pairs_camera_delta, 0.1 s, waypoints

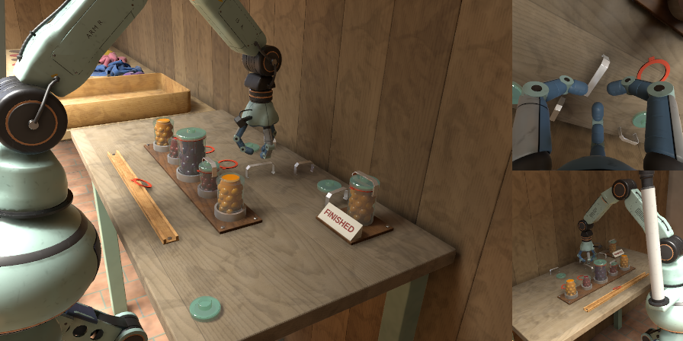R 9 -43 1135, -2 91 42, -42 -38 82, 30, tips 0 -23 133, 20 11 133, -20 12 133. Base. Camera 491, 2 -91 -42

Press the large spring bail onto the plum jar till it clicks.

position x=+0 y=+12 z=+6 rotation rx=+0.2 ry=+0.2 rz=-0.4 grip=-1 thumb thumb_x=+0 thumb_y=+0 thumb_z=+0 index index_x=+0 index_y=+0 index_z=+0 middle middle_x=+0 middle_y=+0 middle_z=+0 | base forward=+0 left=+1 turn_left=+0.0
